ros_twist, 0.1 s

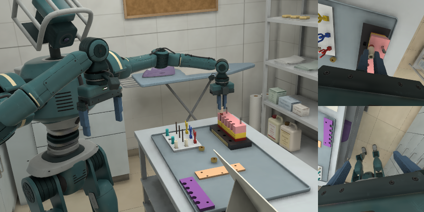R 396 -129 1229, 0 0 -100, 0 -100 0, 110. L 318 706 1002, -1 1 -100, 61 79 0, 15. Base. Camera 1064 -689 1573, -60 73 -33, 78 62 -6

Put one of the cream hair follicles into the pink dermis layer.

right_twist: {linear: {x: 0.000, y: 0.000, z: 0.000}, angular: {x: 0.00, y: 0.00, z: 0.00}}
right_gripper: {position: 0.110}
left_twist: {linear: {x: -0.002, y: 0.008, z: 0.000}, angular: {x: 0.00, y: 0.00, z: 0.00}}
left_gripper: {position: 0.009}
cmd_vel: {linear: {x: 0.000, y: 0.000}, angular: {z: 0.00}}
